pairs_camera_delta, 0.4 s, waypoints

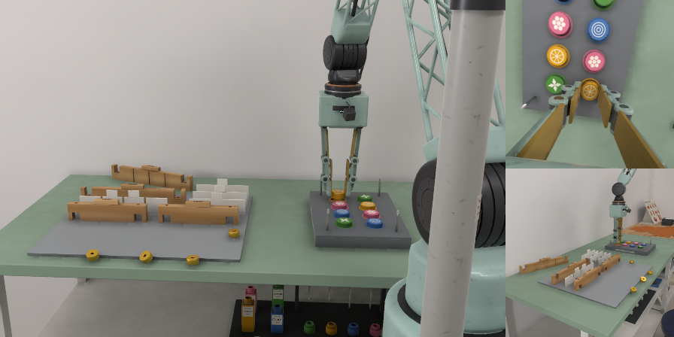R 221 44 1449, 0 96 29, -100 -1 5, 34. Base. Camera 530, 0 -96 -29

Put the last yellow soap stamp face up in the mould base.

position x=+0 y=+4 z=+1 rotation rx=+0.0 ry=+0.5 rz=+0.2 grip=-11 | base forward=+0 left=+0 turn_left=+0.0
